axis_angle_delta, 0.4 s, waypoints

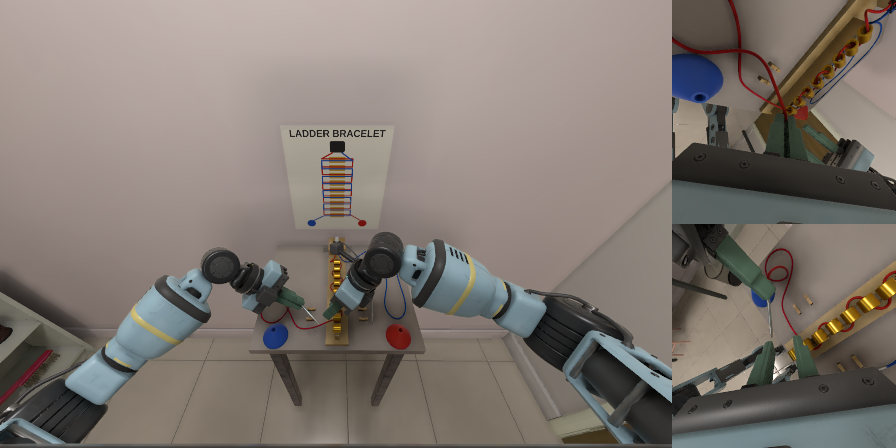R 420 10 116, -6 50 -86, 87 -40 -29, 26. L 442 96 106, 0 -70 -71, 46 -63 63, 3. Base. Head 0 40. Camera 137 0 620, 77 0 -64, 0 -100 0

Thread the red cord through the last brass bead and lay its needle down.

right position: -1.1 -3.8 -2.1; rotation: -0.69 -0.26 0.68 25.4
left position: -1.8 0.4 -2.3; rotation: 0.00 0.71 0.71 31.7; gripper: 0.0
